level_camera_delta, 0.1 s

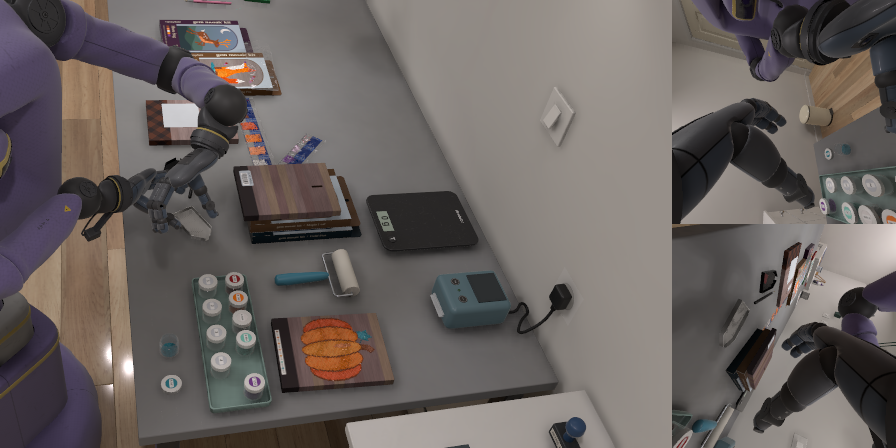R -142 1013 1047, 91 42 4, -4 -1 100, 83, tips 17 -11 104, 26 92 107, 7 92 107. L -110 924 923, 24 81 -53, 78 17 61, 83, tips 17 11 104, 26 -92 107, 7 -92 107. Camera 1144, 11 69 71, 99 -15 0

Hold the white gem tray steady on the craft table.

R500500500t500500500i500500500m500500500 L490502477496513491500
